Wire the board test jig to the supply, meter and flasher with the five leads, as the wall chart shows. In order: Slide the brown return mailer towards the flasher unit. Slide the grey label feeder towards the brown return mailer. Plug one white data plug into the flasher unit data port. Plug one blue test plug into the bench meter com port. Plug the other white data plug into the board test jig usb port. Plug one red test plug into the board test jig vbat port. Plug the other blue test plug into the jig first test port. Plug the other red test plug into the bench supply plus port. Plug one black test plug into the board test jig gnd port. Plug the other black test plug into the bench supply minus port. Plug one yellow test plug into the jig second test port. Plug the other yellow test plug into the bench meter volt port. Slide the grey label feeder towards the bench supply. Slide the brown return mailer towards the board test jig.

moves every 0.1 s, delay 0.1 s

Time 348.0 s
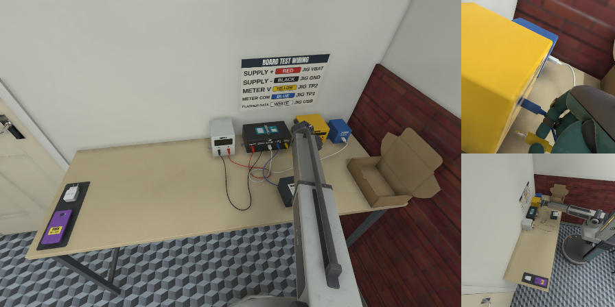C546 R607703457497596527599500512000t519537604i520558604m507532570r493528564l483531556e578651412 E500546

R499500506
R499500504
R500500504t501511492i501490494
Rt501513491i501488493
Rt501511492i501490494
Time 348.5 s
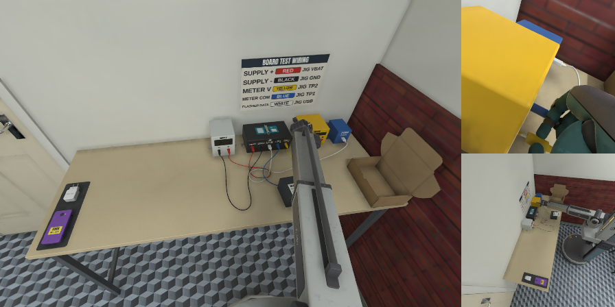C546 R607703460497596527599500512000t518537604i519558604m507532570r493528564l483531556e577651415 E500546

Rt502513491i502488493
R500500501t502516489i502486492
Rt503518487i504485490
Rt503521484i504483488
R500500503t503522482i504483487
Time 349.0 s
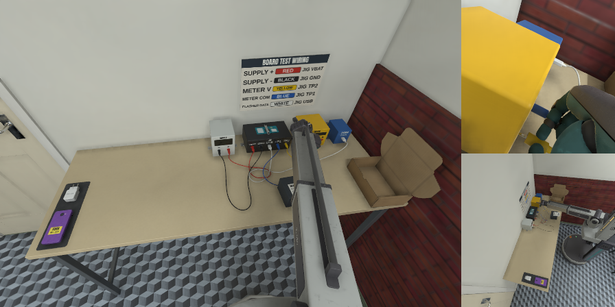C546 R607703460497596527599500512000t518537604i519556603m507532570r493528564l483531556e577651415 E500546

R499500505i504483488
R499501506
R499501506
R499500506
R499500507
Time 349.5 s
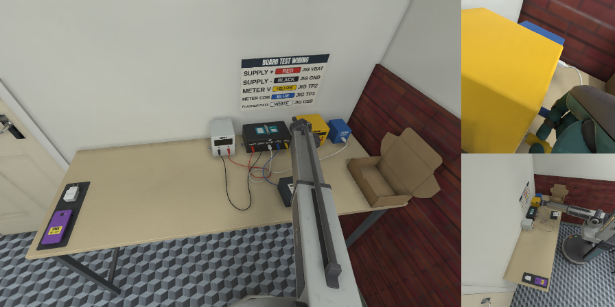C546 R606703461497596527599500512000t518538604i519556603m507532570r493528564l483531556e577651417 E500546

R498501508
R498501509
hold
hold
hold
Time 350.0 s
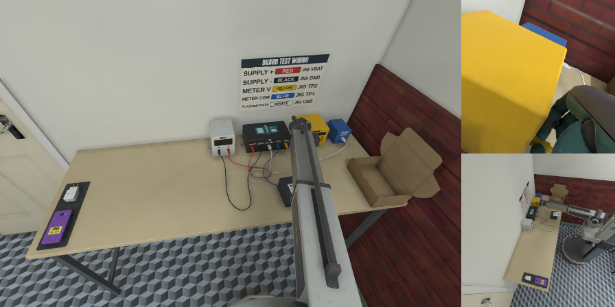C546 R606703463497596528599500512000t517538604i519557604m507532570r493528564l483531556e576651419 E500546

R500501503
R501501501
R501501499
R501501499t505521481
hold
hold
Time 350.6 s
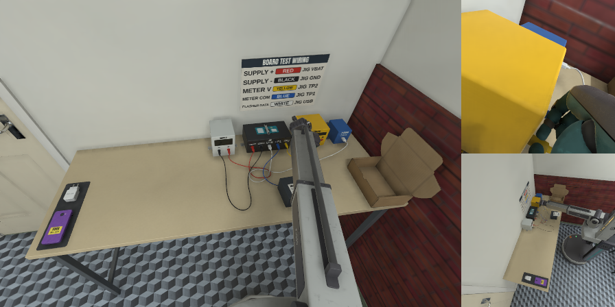C546 R606703462497596528599500512000t519538605i519556603m507532570r493528564l483531556e577651418 E500546

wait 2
R500501501t503519487i503487492r499500499
Rt501507496i501495498r500500499l500500501
Rt500499500i500501500r501500500l501500500
R501501501r501500500l501500500
Rt500499500r499500500l501500500
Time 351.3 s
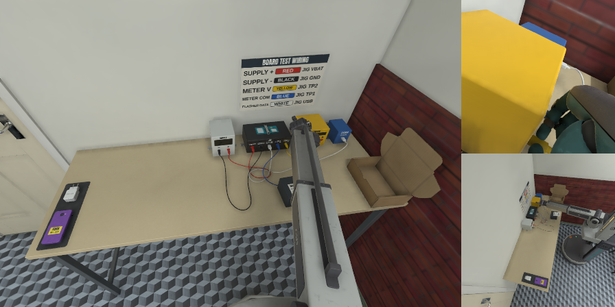C546 R606703463497596528599500512000t518537605i519557604m507532570r493528564l483531556e577651418 E500546

Ri500501500r499500500l499500500
Rt501497500i500502501
Rt500495500i499505501m500500504r500500503l500499504
R500500501t500495500i499505501m500501508r500499505l501499506
Rt499498499i499503500m500503513r499501509l500501509
R500499500t499501499r499501506l500501506
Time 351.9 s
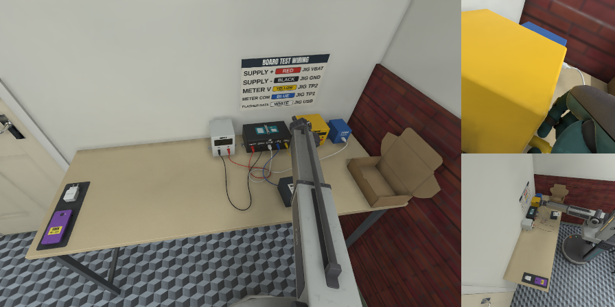C546 R606703463497596527599500512001t518531605i518563605m507532574r493528567l483530559e577651418 E500546

R500493499i500499500m500502507r499501504
R501487497t500499500i500502500r500501503l500501502
R501484494t500498500m499501503r500501503l500501502
R502484490502500500500l500501502
R503484481503500500500r500502503l500501505
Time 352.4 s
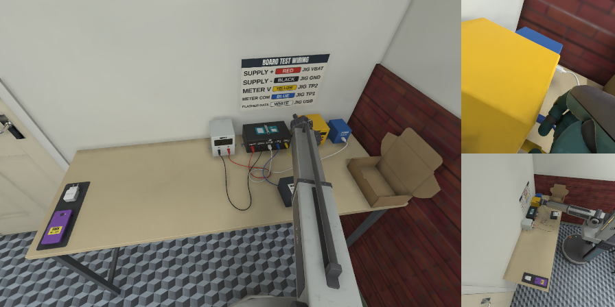C546 R606699461497596527599500512004t518531604i518565605m507535585r492530575l482531566e577647416 E500546

R504484475504500501500t500499500
R504487477504500501500l500501502
R503491484503500500500l500500501
R502496492
R501499498
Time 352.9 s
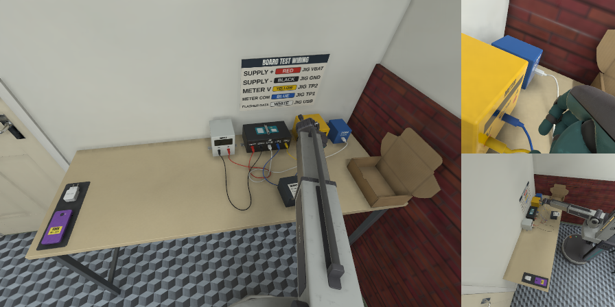C546 R608691451496594534599500512006t518530604i518566605m506536586r492532579l482533570e578641403 E500546

hold
hold
hold
Rt500495506i499509504m500504505r499500501
Rt501478516i498529507m498522521r498506512l499502506
Rt500457514i498550500m498556528r495538534l494521526
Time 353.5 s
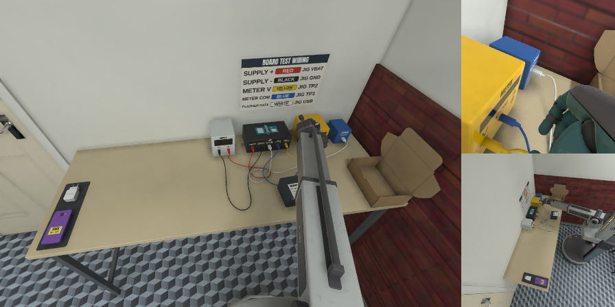C546 R608691450496594534599500512009t518528605i518568606m506537587r491532579l482532570e578641402 E500546

Rt497443496i504549492m498583512r496581529l487556530
Rt496456486i505535488m500572495r497590505l488580506
Rt497476485i504517491m501537491r501562487l491568482
Rm500515492l498534479
Rr501508494l500513485
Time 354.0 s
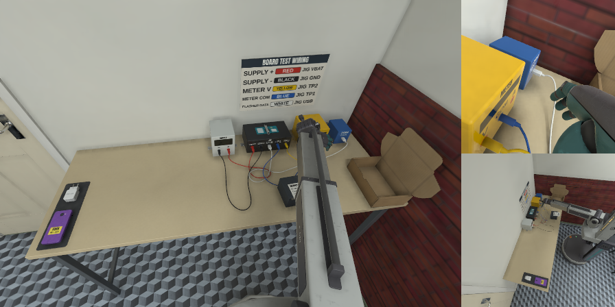C546 R608691450496594534599500512093t514467610i520626602m504624608r486618609l469600598e578641402 E500546

R499500499t500501500i500499501m500500501r500499501l503500500
R496498491499500500500t500505503i500496504m500496504r500496504l502500501
R491497481497499500500l501499502
R484494469495499500500t501506503i501496504m500495504r500496504l501498502
R478492458493498499500t501501500m500499501r500497503
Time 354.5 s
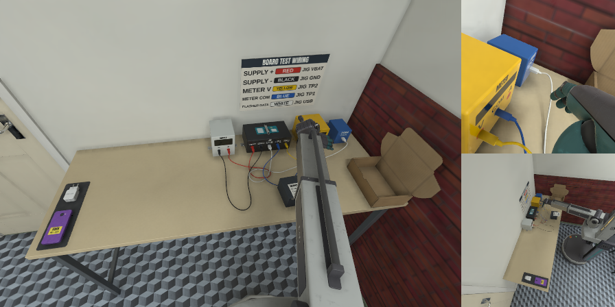C546 R607690447496594533599500512093t514466607i521627602m504628607r488628603l470620582e576640399 E500546

R475492451492498499500t501507504i500497502m500498501
R473492448491498499500t501500500i500499501m500500501l500501499
R473491447491498499500t501503502i500499501m500499501l500501500
R472491446491497499500t500498499i500499501m500499501
R472491446490498499500
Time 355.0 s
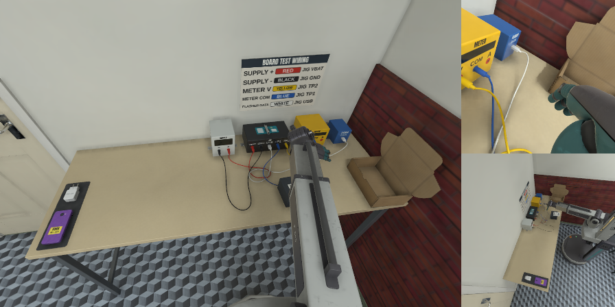C546 R593685419498598519599499516093t515472611i521624605m504625609r488625607l470619583e564634377 E500546

R473491447490498499500
R475492451491498499500
R477493457492498500500
R483495468494498500500
R489497479495499500500
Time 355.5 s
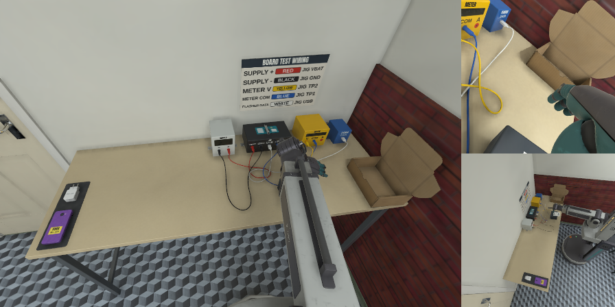C546 R579681391500600504598499520093t515471610i521623606m504624610r488625607l470619584e552628355 E500546

R495499490
hold
hold
hold
R500508502
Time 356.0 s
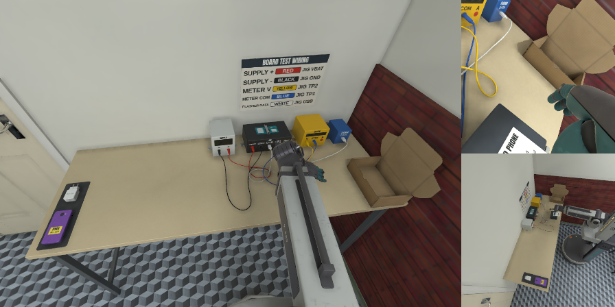C546 R576680385500600500598500521093t515471610i521623606m504624610r488625607l470619584e549627351 E500546

R500516503
R500522505
R500525505
R500522504
R500516504
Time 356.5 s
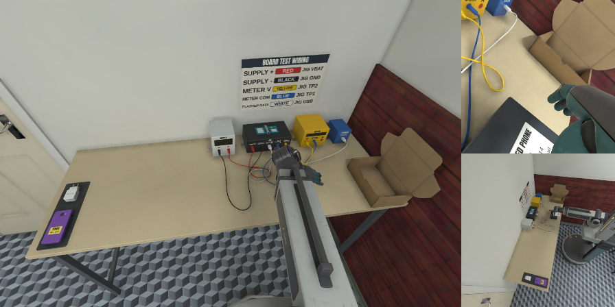C546 R576687387500600500598500521093t515471610i521623606m504624610r488625607l470619584e549634353 E500546

R500509502
hold
hold
Rt500501502i500499501m500499501r500498502l501498502
Rt500503505i500495504m500495504r500494504l501495505
Rt500509506i500492506m500492506r500491506l501493507
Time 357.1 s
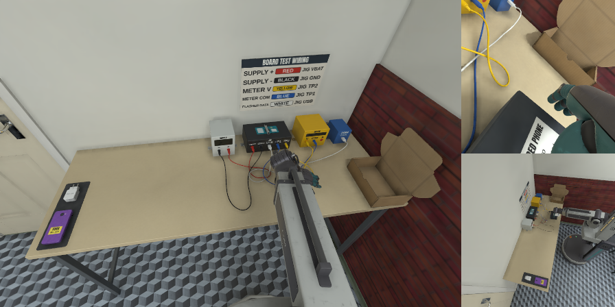C546 R575693388500600500598500521093t515471611i521622606m504624610r488624607l470618584e549638354 E500546

Rt500511506i500490508m500490508r500490507l501491508
Rt500510504i500490507m500489507r500489507l501491508
Rt500503503i500489507m500489507r500490507l500490507
Rt500495498i500498501m500499500r500498501l500495503
Rt500504501i500494501m500498499r500497501l500498502
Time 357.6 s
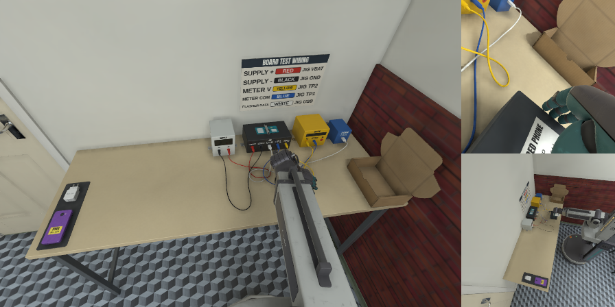C546 R575693388500600500598500521093t515480618i521612615m504613619r488612616l472607595e549638354 E500546

Rt501517506i500490502m500496499r500497501
Rt502526508i499484504m500491502r500494502
R500501501500500500500t501524507r500492503
R500504501t501528506i499478507m500485505l500498501
R500506501t500531504l500495503
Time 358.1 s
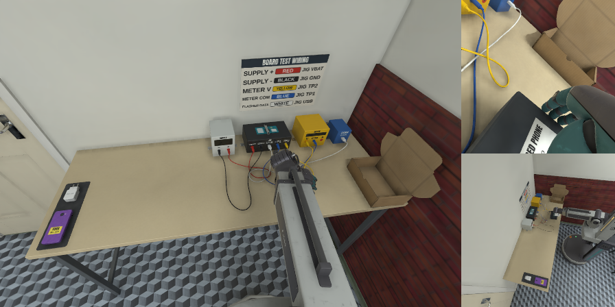C546 R575693388500600500598500521093t515480619i521609616m504611619r488610617l471603598e549638354 E500546

Ri500478507
R499506501t500532505
hold
hold
R492505498
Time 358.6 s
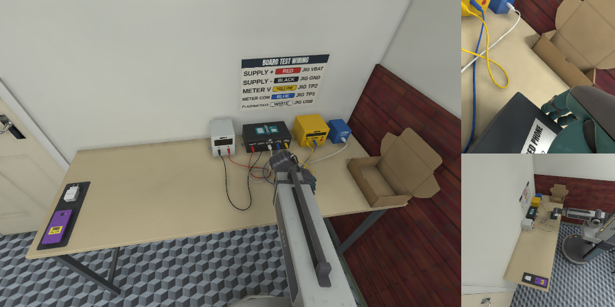C546 R576693388502600501598498521093t515481618i521609617m504610621r488610617l471598600e548638354 E500546

R484504495499501502500
R478503493
R474504492t500528503i499478506m500476505l500498501
R472505493499501504500t499520500i499483503
R468507494499502504500t500508501i500488502m500481503r500497501
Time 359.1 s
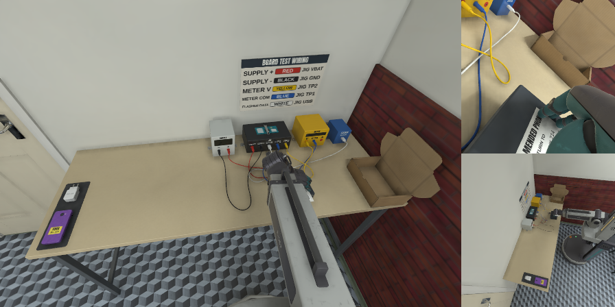C546 R568692386504600501598496521083t516507623i521598621m504612621r488605619l471598601e541638352 E500546

R464507494t499478498i501506498m500490502r499499500l500504498
R464508495t499474499i501512497r500502500l500505497
R477507497i501511497m500491503
Ri500505498m500486504r500501500
Rm500483505r499500500
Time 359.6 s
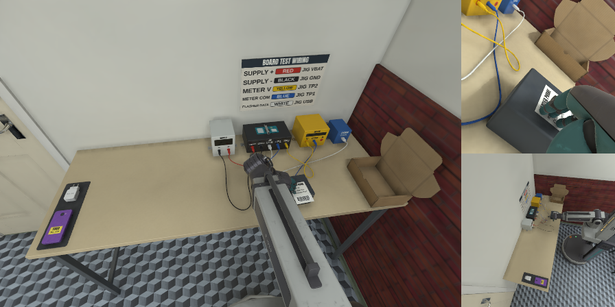C546 R553692383504600501598496519093t515492623i522606618m504615620r488607619l471601599e529638350 E500546

R501500501500500500500i500499500m500480505r500501500
Ri500497502m500478506
Rm500482504r500499500
Ri500498501
Rm499486502r500498501
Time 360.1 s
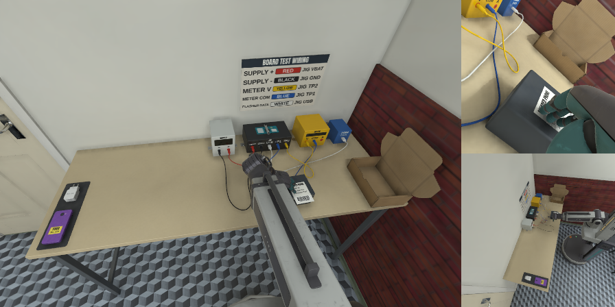C546 R553691383506600501598494519093t515490622i521605618m504606623r488608619l471601599e529638349 E500546

Rt500499499i500501500m499487501r500500499l500502499
R499501500t500495497i500504497m499492499r500504498l500505497
R500498500t500492496i500509495m500497497r500509495l501505496
R505495503499500503500t502489495i500510494m500504495r500510494l500509493
R512493506499500504500t501488495i500511492m500516492r500509494l500507494
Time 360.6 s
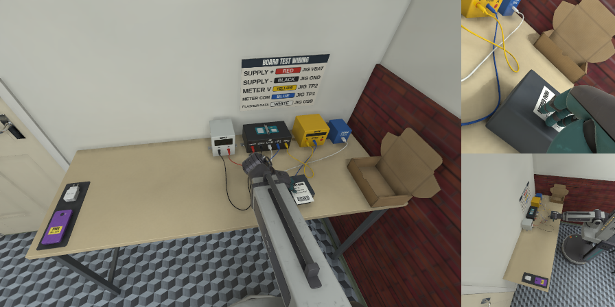C546 R553690382505600501598495519093t515486620i521609617m503599622r487611617l472605596e529637349 E500546

R517494508499500504500t500490494i500510491m500519491r500508493l499509492
R520496508499500504500t499490492i500511490m500519490r500509492l498509490
R522497507500500503500t499491493m501514492r500508492
R525499506i500504496r500506494l499505494
R526501505t502497496m500504497l499502497
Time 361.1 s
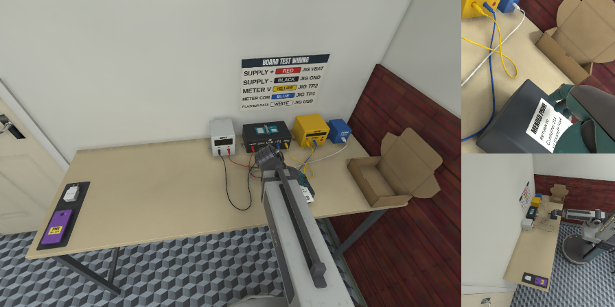C546 R561687386498600500598502520093t514470612i521626604m504624609r487625606l470619583e538633352 E500546

R525503505500500500500
R521506504t500500499
R517511503
R510514502
R505516501
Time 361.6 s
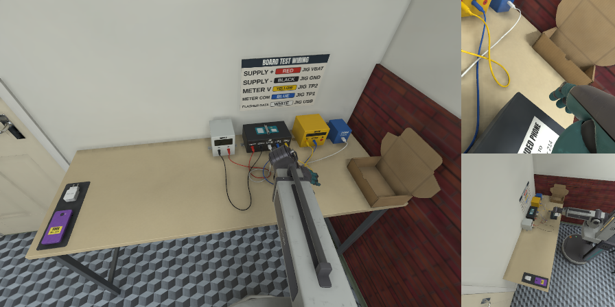C546 R573690388498600500598502520093t515467607i522627603m504628606r487628603l469621581e548635354 E500546

R501517501
R500515501
R500510501
R501504500
hold
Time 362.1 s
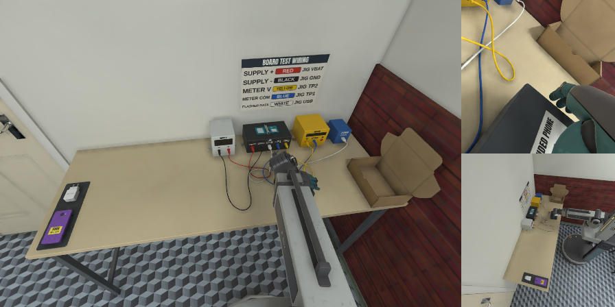C546 R574698388498600500598502520093t515465607i522627603m504628606r487628603l469621581e549641355 E500546

Rt500501500i500499501l501499501
Rt499500500i500496504m500496504r500496504l501496504
Ri500492506m500493506r500492506l502494507
Ri500490508m500490508r500490508l502492508
Ri500489508m500489508r500489508l501493507
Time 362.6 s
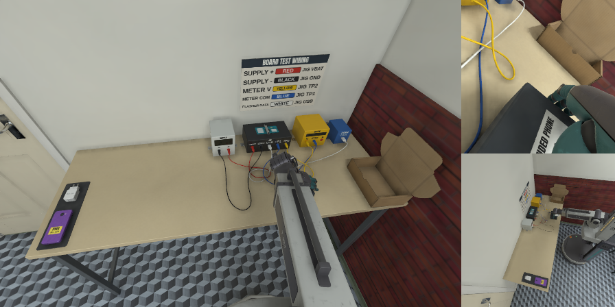C546 R574698388498600500598502519093t515464606i521623606m504625610r487625607l470617585e549641355 E500546

Ri500501499m500489508r500496503l501492507
Rt500501500m500489507r500502498l500491507
Rt500506505i499492504m500500499r500497502l500496503
Rt500517511i499485508m500496499r500496502l500499501
Rt500526515i499481508m500491500
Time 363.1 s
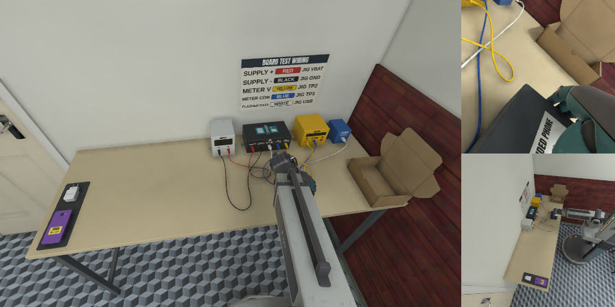C546 R575698388498600500598502520093t515465607i521618610m504616617r487620611l471608594e549641355 E500546

Rt500518510i500485506m500493501r500495503
R499504501t499511505i500488505m500496501r500497501
R498505501t498500499i500490505r500497502l500498501
R498505500r501496502
R498505500r501497501
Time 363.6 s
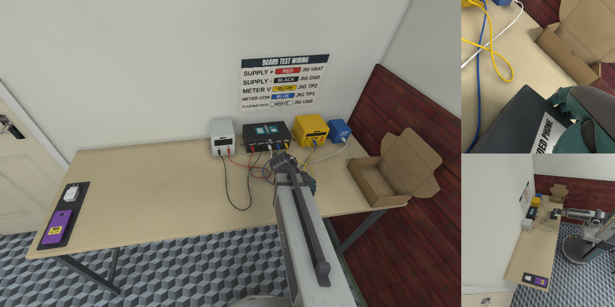C546 R575698388499600500598501519093t516477615i521617611m504614617r487618612l471607594e549642355 E500546

Rt499498498r500496502
hold
Rt497497498i500488505r500498501
R493505499
R486504496t497497498i500487505m500495501r501496502
R480503494t499501501i500488505m500496501r500498501l500500501
R476503493t501498499i499488505m500496501
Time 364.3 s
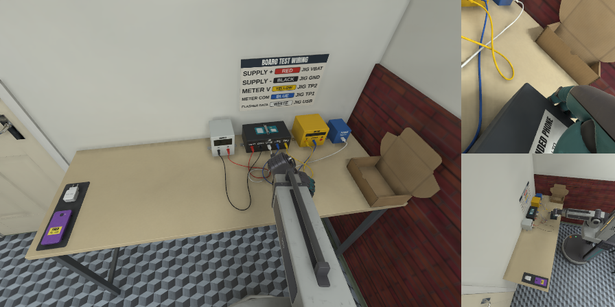C546 R572698387499600500598501520093t513478616i522620609m504617616r488620610l472607594e547642354 E500546

R471502493t502493496i499490505m500497501r500498501
R468502494t500491494i500491505m500497501
R465502495t501494495
R463502495500501501500r500497502
R462503495r500497502
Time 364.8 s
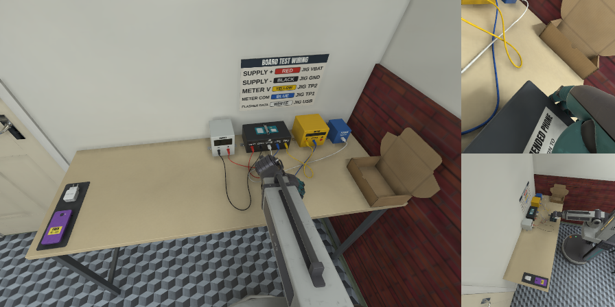C546 R559698384498600500598502519093t515469610i521624607m504621614r487623609l472608594e537641351 E500546

R461503496
R462503497
R461503498i500487507
R462503502500500501500
R464503508
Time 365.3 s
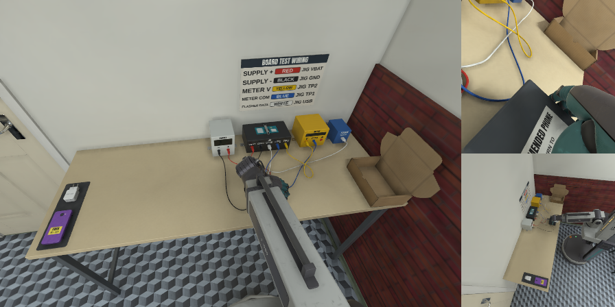C546 R544698382499600500598501518093t515469610i521625606m504623613r487623608l472608594e523641350 E500546

R469503516499500501500
R475503523
R481503528
R487503530
R489504530500499501500
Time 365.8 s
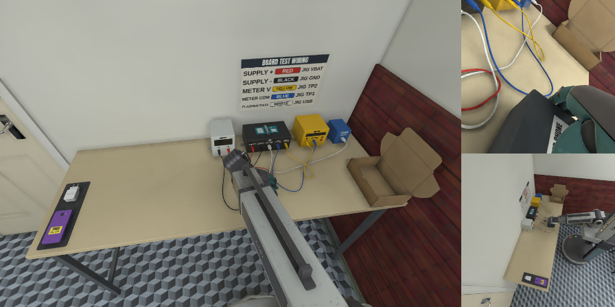C546 R529698394499600499599501516093t514469610i519621608m502622613r486625607l471607595e510643362 E500546

R491504530i502491505
R492504531t502502501m501495502
R493504531t503503502i502493504
R494502529t500504502i501492504m501493504r501496502l501498502
R495501527l501495503
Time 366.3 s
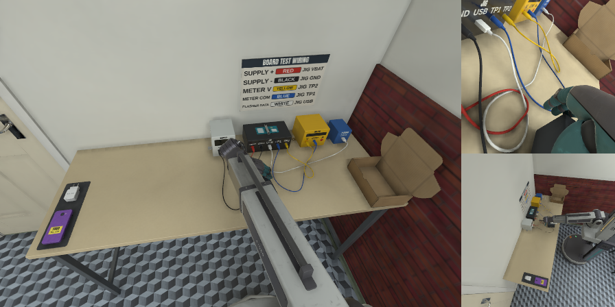C546 R529698407499600499599501517093t516470610i521612613m503616616r486622609l470608594e510643374 E500546

R497501524t499503502i500495503m500495503l502495504
R498502521t500503502i500497502m500496502l502494504
R498502519t500504503i500497502m500497502
R498500514t500506503i500496502m500497502
Rt500496498i500503499m500502500
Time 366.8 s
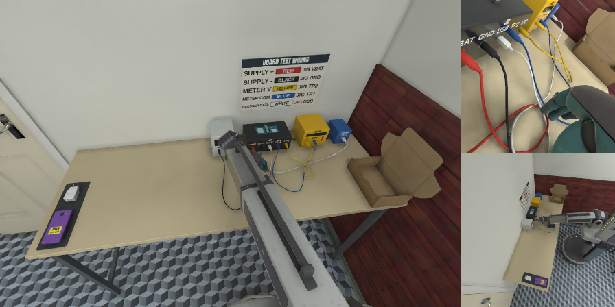C546 R527699417498600499599502517093t515475613i521606617m504609620r487619610l472602598e509643386 E500546

Rt500497499i500501500m500499501r500497503
Rt500503501i500499501m500497502r500493505
Rt500511504r500490506
Rt500512504r500493504
Rt500510505r500495503
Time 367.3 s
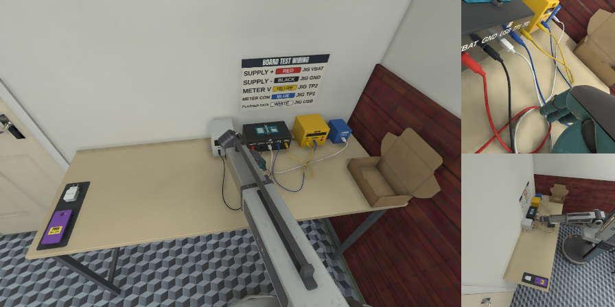C546 R527698418498600499598502517093t515482618i521604619m504606623r487611616l472602598e508643387 E500546

Rt500511503i500494502m500495501r500495503
Rt500497498i500501500m500499500r501500500
R501498501t500498500i500501500r500498501
R501492500502500500500t500500501
R501484499505500500500t501517504i500494502m500496501r500498501
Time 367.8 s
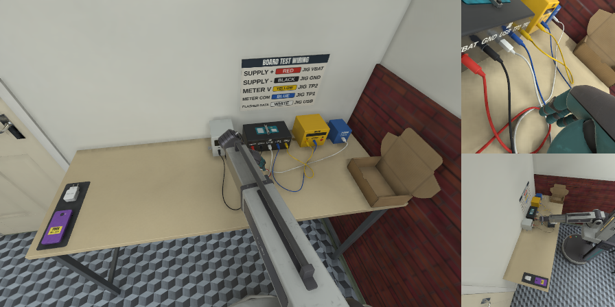C546 R527698419498600499598502517093t515487620i521603619m504604623r488608618l472602598e508643387 E500546

R501475499508500501500t500501500i500501500m500501500
R501470499509500501500t500498500
R501469499510500501500i500503499
R501473499509499501500
R501480499506499501500
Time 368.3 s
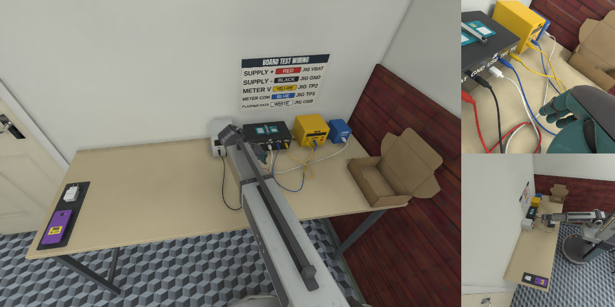C546 R527685418497599514598501517093t515491622i521604619m504605623r488606619l472602598e509632379 E500546

R501488500504500500500
R501495501
hold
hold
hold
B498499500
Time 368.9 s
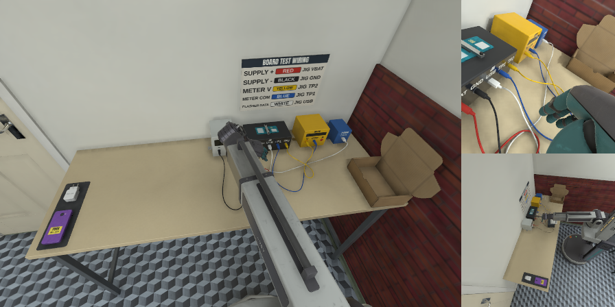C546 R527678418496598520598500518093t515490622i521603619m504605623r488606619l472602598e510628376 E500546

B491495500
B479489500
B467483499
B457479499
B451475499
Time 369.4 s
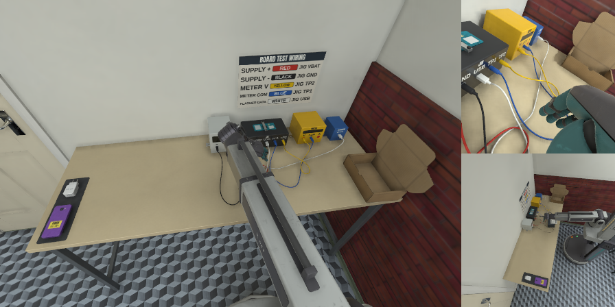C546 R526680419497598520598500518093t515490622i521603619m504605623r488606619l472602598e509629376 E500546

B447473499
B447473500
B449474500
B455477499
B464482499
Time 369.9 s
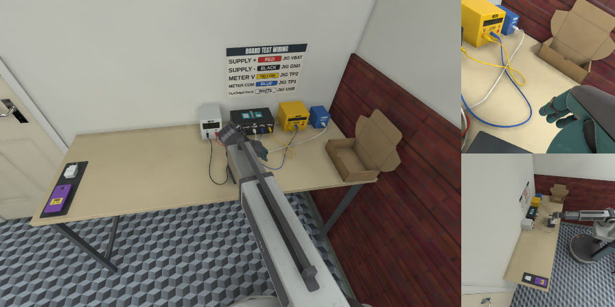C546 R527679417496598520598500518093t515490622i521603619m504605623r488606619l472602598e510629375 E500546

B475487500
B487493500
R500501502
hold
hold
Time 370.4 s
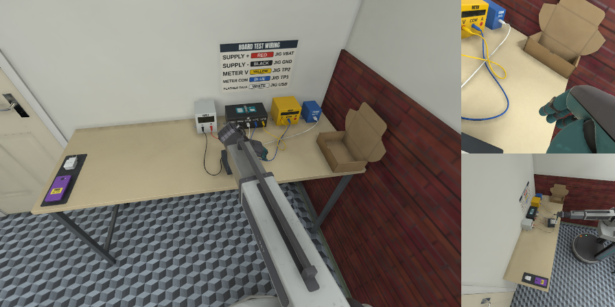C545 R521679427496598520598500518093t515490622i521603619m504605623r488606619l472602598e504629385 E500546

hold
hold
hold
R499502498504499501500m500499500r500499500
R496504495508499502500t500504500i500496501m500496500r500495500l500497502
